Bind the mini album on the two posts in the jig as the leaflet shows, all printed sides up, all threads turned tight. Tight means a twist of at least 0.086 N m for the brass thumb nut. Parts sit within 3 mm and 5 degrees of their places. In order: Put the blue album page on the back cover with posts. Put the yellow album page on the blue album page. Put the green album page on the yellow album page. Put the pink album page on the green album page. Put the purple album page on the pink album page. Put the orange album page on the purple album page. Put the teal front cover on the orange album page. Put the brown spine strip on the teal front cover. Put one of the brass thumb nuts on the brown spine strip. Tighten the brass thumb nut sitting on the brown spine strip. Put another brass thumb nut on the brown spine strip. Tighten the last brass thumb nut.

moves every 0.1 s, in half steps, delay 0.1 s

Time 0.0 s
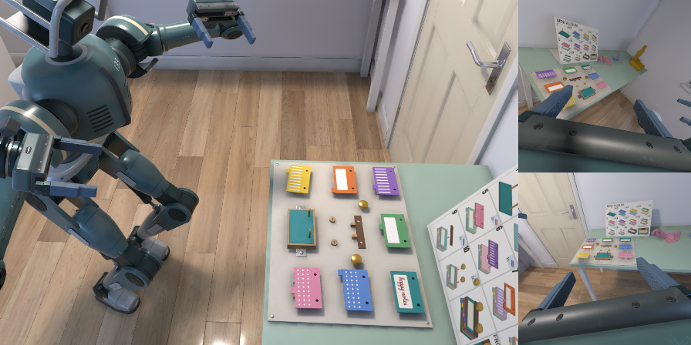C547 R427647392592536515520489403110e357698365 L485636480547536419422473443110e477672572

hold
R500496500 L500496500
R500488500e500488500 L500488500e500488500
R500478500e502478500 L500478500e500476500
R500468500e500468500 L500468500e500468500
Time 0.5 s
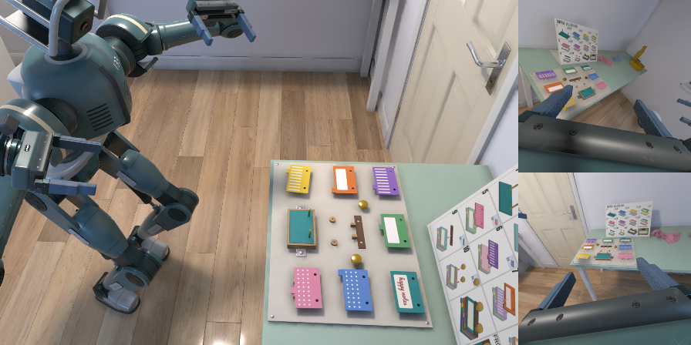C547 R427644392592536515520489403110e357695365 L485633480547536419422473443110e477669572

R500458500e496456499 L500458500e500460498
R500448500e495446497 L500448500e501452496
R500454500e499452498 L500454500e500456498
R500464500e502464500 L500466500e500464500
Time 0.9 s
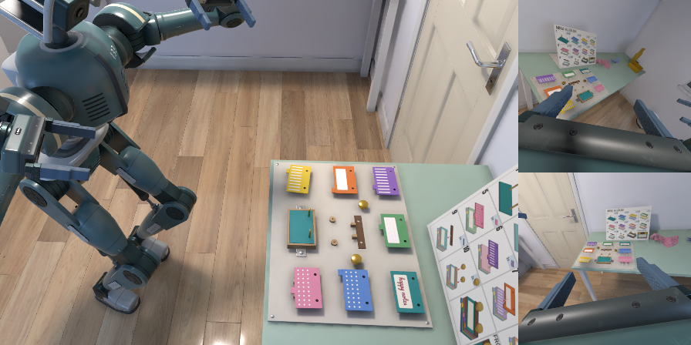C547 R427634392592536515520489403110e356685364 L485623480547536419422473443110e477659571

R500464500e501466502 L500464500e500464502
R500458500e500460500 L500458500e500458500
R500460500e500460500 L500458500e500458502
R500462500e500462500 L500462500e500460500
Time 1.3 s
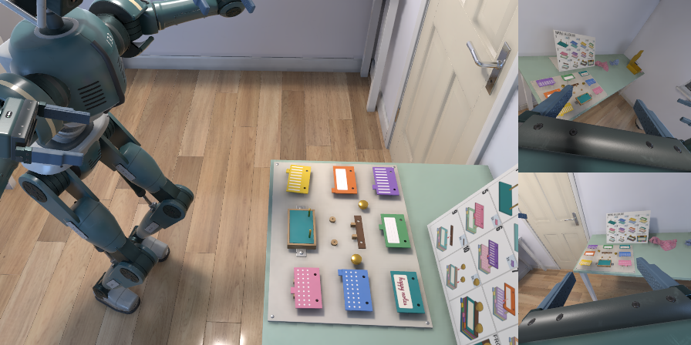C547 R427625392592536515520489403110e356676364 L485614480547536419422473443110e477650571

R500464500e500464500 L500462500e500464500
R500464500e500464500 L500464500e500464500
R500466500e502466500 L500466500e500466502
R500464500e500464500 L500464500e500464500
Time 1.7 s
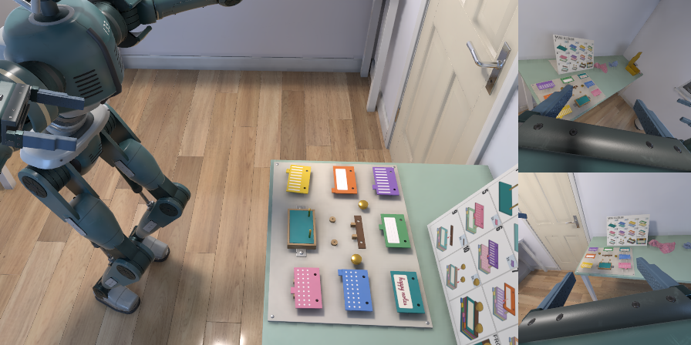C547 R427617392592536515520489403110e356668364 L485606480547536419422473443110e477642571

R500466500e500466500 L500466500e500466500
R500466500e500466500 L500466500e500466500
R500466500e500466500 L500466500e500466500
R500466500e502466500 L500466500e500468500
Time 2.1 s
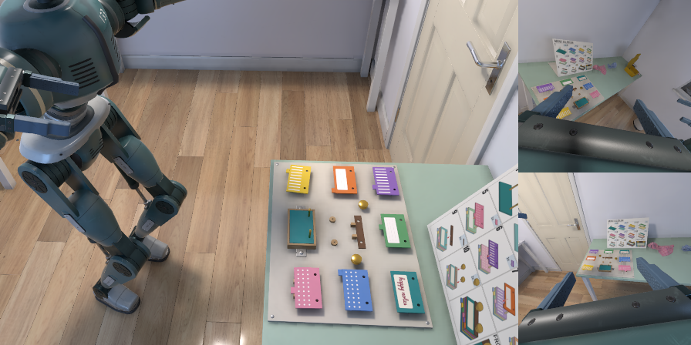C547 R427609392592536515520489403110e356660364 L485598480547536419422473443110e477634571

R500466500e500466500 L500466500e500466500
R500468500e500468502 L500468500e500468502
R500470500e503472503 L500470500e499468504
R500476500e507480504 L500476500e499474506
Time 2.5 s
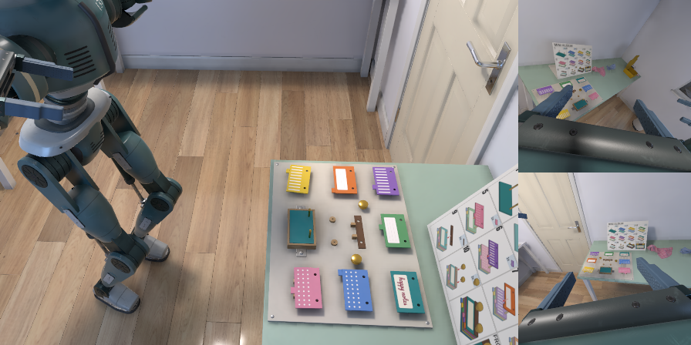C547 R427602392592536515520489403110e357653365 L485591480547536419422473443110e477627571

R500486500e505488503 L500488500
hold
hold
hold
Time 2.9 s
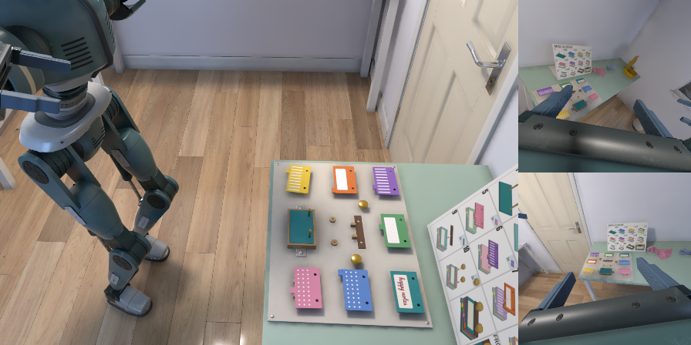C547 R427601392592536515520489403110e357652365 L485589480547536419422473443110e477625572

hold
hold
B501499503
B505496512
B510491524
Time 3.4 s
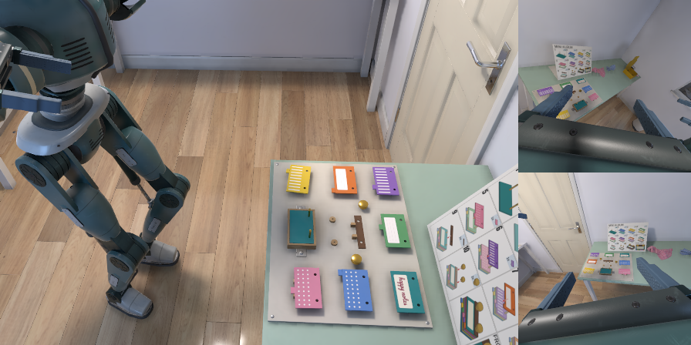C547 R429600392592536516521489403110e360651364 L486589481548536420423473442110e476625573

B515487536
B519483547
B523480557
B526478564
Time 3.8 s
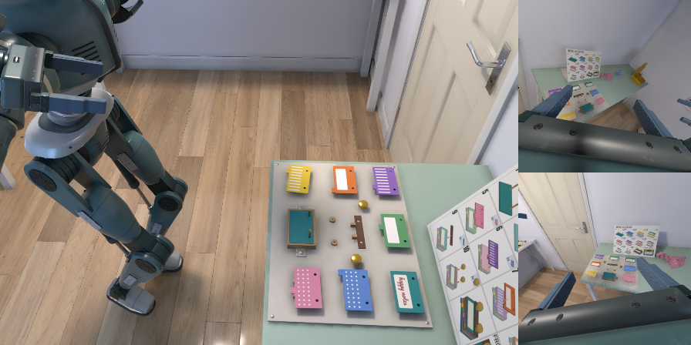C547 R449600391589536529535489407110e384651354 L492589488559536428432473432110e470625577

B529476570
B531475573
B531475574
B530476573
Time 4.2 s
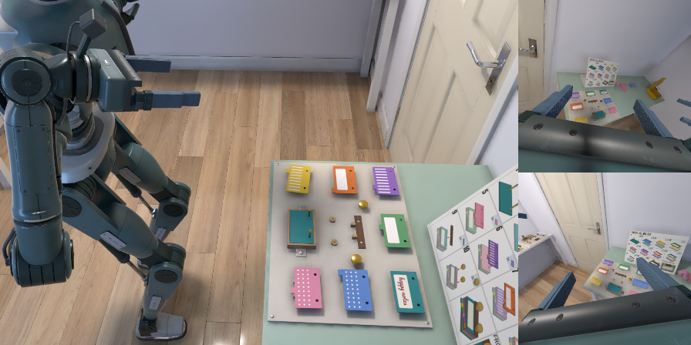C547 R480600396580536548555489417110e425651346 L501589500573536443449473418110e459625582

B528477569
B526479563
B523481556
B519484546
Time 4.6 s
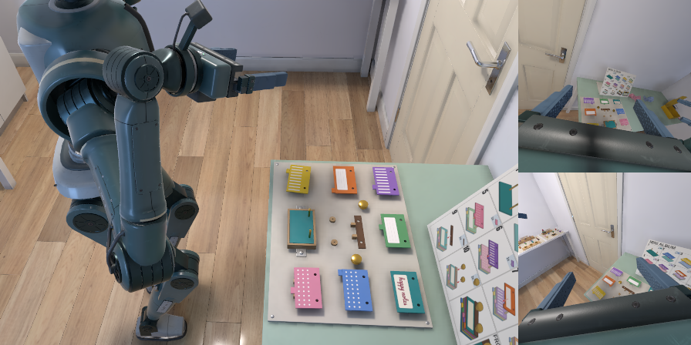C547 R506601407569536563570489430110e462651347 L506589513583536458466473410110e449625585

B514488536
B509492524
B504496511
hold
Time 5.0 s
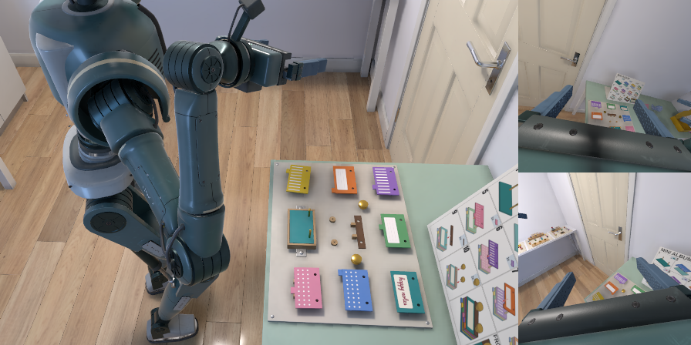C547 R516600413564536568576489435110e477651349 L507589518586536465474473407110e444625586

hold
hold
hold
hold
R500500502
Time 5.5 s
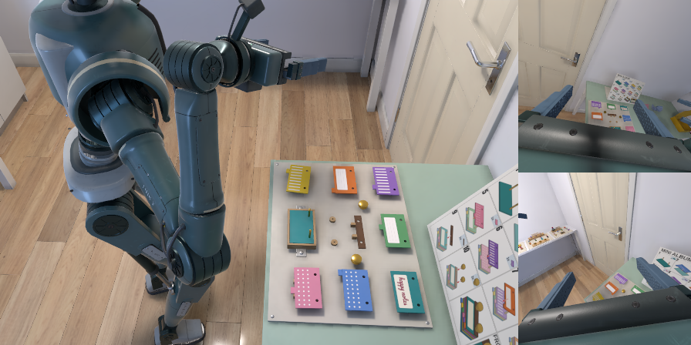C547 R516600413564536568575489435110e476651349 L507589518586536465474473407110e444625586

R499500506500496498500
R499500514501490496500
R498500524501486494500e498506501
R494498533502480492500e496506499
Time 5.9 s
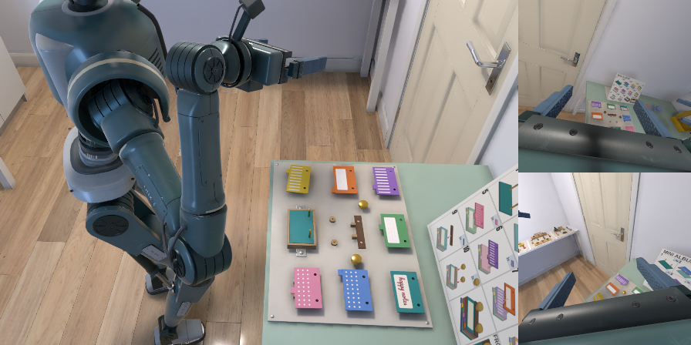C547 R515600415561534572578488439110e477652349 L507589518586536465474473407110e444625586

R490498541504476491500e498510501
R491498545509472488500e497516505
R488496550512468486500e495518505
R483492551516466485500e495518505
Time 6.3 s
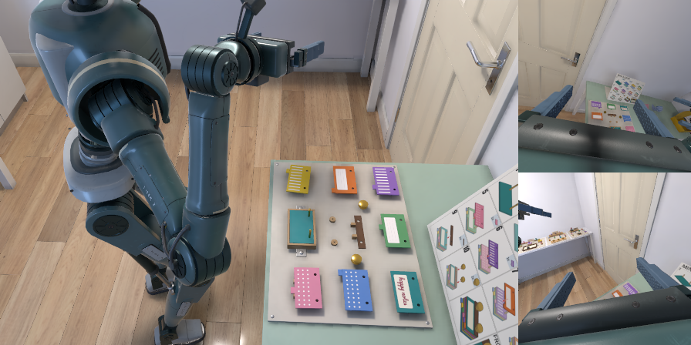C547 R513600425548526584588484455110e476655350 L507589518586536465474473407110e444625586

R481486553520466484500e495522505
R482482549527468482500e494524509
R485478544533472483500e491528510
R489474536539476485500e489528510
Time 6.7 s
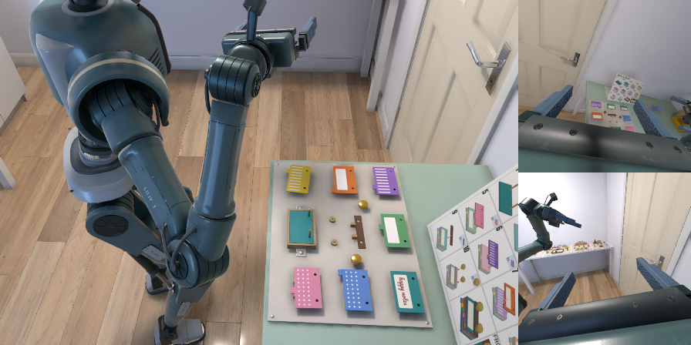C547 R509597436527506596594478475110e474660351 L507589518586536465474473407110e445625586

R495470528543482486500e487528509
R506470516548488489500e485528511
R521472505551498494500e481530510
R539478493551508500500e479530509
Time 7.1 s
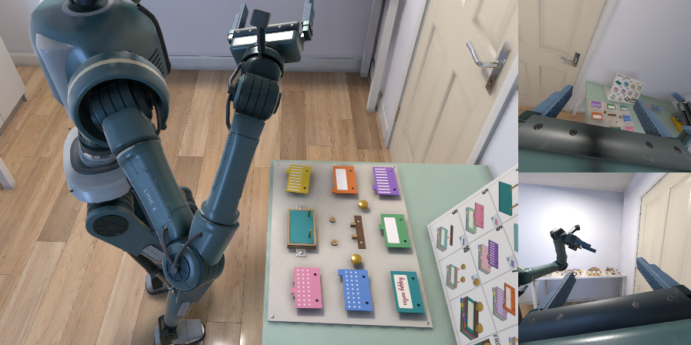C547 R509590441514471595595477479110e471666353 L507589518586536465474473407110e444625586

R556490483548518508500e479530509
R574508475544528515500e475530508
R586530470540536522500e471530507
R595556466532544529500e469528507
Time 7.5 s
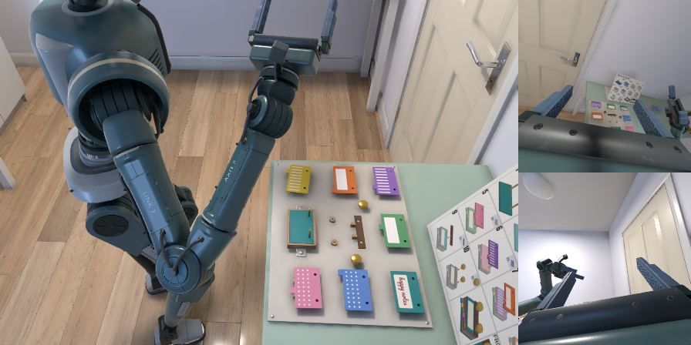C547 R523590437531442575591495458110e466673355 L507589518586536465474473407110e444625586

R597584464522548536500e468528506
R595612466510550544500e468524506
R583634465500548549500e468522506
R568654467490546555500e468520506
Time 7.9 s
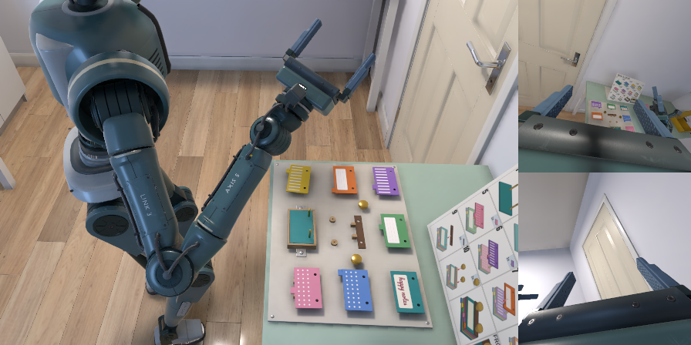C547 R544611430571448548566526430110e458679358 L507589518586536465474473407110e444625586

R548662471484540558500e469516507
R529668474477536558500e471516507
R510666476473530557500e473514508
R491656477472524555500e475512508
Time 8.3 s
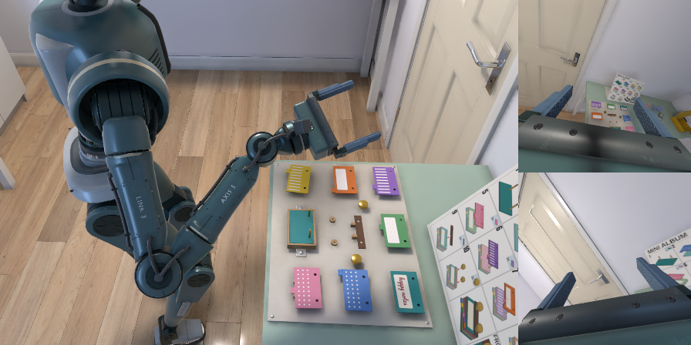C547 R553648423596491526528536411110e451683360 L507589518586536465474473407110e444625586

R477644478473518553500e478512507
R466630479475514551500e482512508
R462612480476512548500e485510511
R457598483477508544500e485510511
